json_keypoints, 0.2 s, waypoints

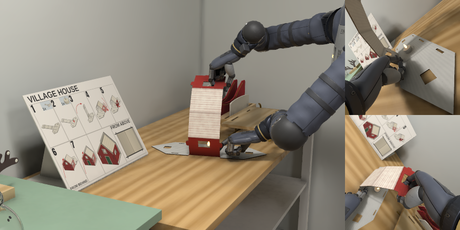R 458 -191 227, -3 -22 -98, 99 -15 1, 6, tips 16 31 122, 17 60 123, 6 46 64, -10 43 56, -22 42 51. L 414 -114 -9, 29 -6 -95, -94 19 -30, 0, tips 33 -78 95, 29 -110 121, 5 -40 64, -10 -38 59, -22 -37 55. Base. Camera 481 1485 520, 8 -97 -23, -100 -9 0
{"right": {"points": [461.4, -164.9, 344.5, 445.3, -189.1, 227.3, 471.3, -193.1, 227.5], "thumb": [16.2, 31.4, 122.5], "index": [17.5, 60.1, 122.7], "middle": [6.4, 45.5, 64.5], "ring": [-9.9, 42.9, 55.8], "little": [-22.2, 42.0, 50.9]}, "left": {"points": [379.0, -107.0, 105.3, 404.6, -112.3, -12.3, 423.3, -116.1, -6.3], "thumb": [32.6, -78.0, 94.7], "index": [29.0, -110.0, 121.3], "middle": [5.1, -39.9, 63.8], "ring": [-9.5, -37.8, 58.8], "little": [-22.2, -37.4, 54.8]}, "base": [0.0, 0.0, 0.000]}

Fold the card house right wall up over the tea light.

{"right": {"points": [461.6, -174.7, 337.2, 449.6, -186.9, 218.0, 469.3, -189.8, 218.0], "thumb": [18.2, 59.5, 110.9], "index": [20.2, 36.0, 112.6], "middle": [6.4, 45.3, 63.3], "ring": [-10.0, 43.5, 55.6], "little": [-22.0, 42.1, 50.7]}, "left": {"points": [380.7, -107.4, 97.3, 402.0, -110.4, -21.2, 420.9, -114.4, -16.0], "thumb": [32.6, -77.9, 94.7], "index": [27.0, -90.8, 125.5], "middle": [5.1, -39.9, 63.7], "ring": [-9.8, -37.8, 59.5], "little": [-22.1, -37.4, 54.8]}, "base": [0.2, 0.0, 0.000]}
